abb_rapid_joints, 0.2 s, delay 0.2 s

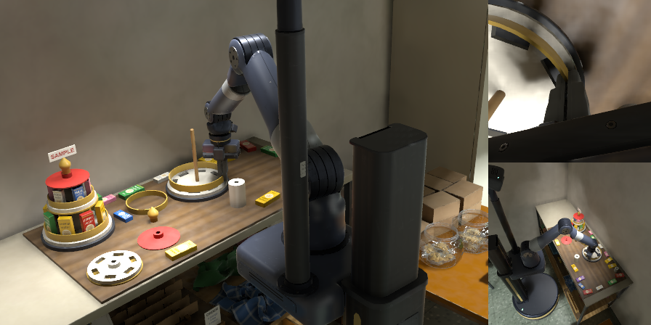R joints 9 58 69 0 53 -144, 597 -81 50, 0 0 -100, -70 -71 0, 1. Torso joints 588. Base. Camera -880 810 890, 76 -50 -42, -57 -82 -6
MoveAbsJ [8.7,58.1,69.0,0.3,53.1,-144.1], vmax, fine, tool0;
g_MoveTo 0.6;
Set_torso [587.8];
Set_base [0.0,0.0,0.0];

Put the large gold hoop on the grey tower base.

MoveAbsJ [8.6,59.0,68.7,0.3,52.7,-144.0], vmax, fine, tool0;
g_MoveTo 0.0;
Set_base [0.1,0.0,0.0];
